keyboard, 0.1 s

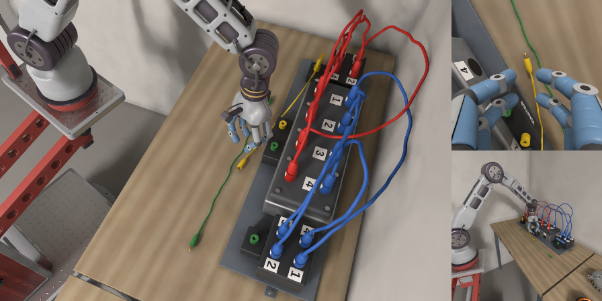R 59 753 505, -4 99 -17, -66 10 74, 24, tips 18 -20 146, 18 20 147, -18 20 147, -18 -20 147. Base. Camera 852, 0 85 53, 100 -1 0

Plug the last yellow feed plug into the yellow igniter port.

> a5 f10 s8 k1 q3 j2
